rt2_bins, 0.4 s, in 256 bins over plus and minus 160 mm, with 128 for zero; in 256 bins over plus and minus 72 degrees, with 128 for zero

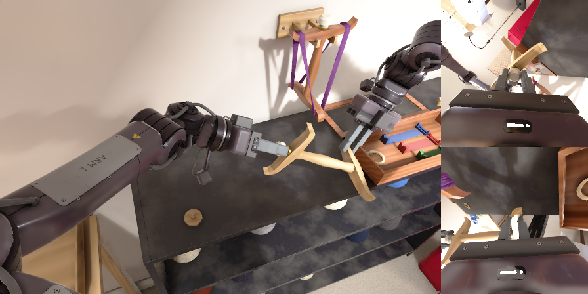R 483 -198 1126, -18 53 -83, -30 -83 -47, 14. L 476 12 1209, -21 -88 -42, 83 7 -56, 28. Base. Camera 130 251 1661, 64 -21 -74, -33 -94 -2

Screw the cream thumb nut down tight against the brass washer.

0 128 128 128 128 128 128 255 128 128 128 123 96 113 255 128 128 128
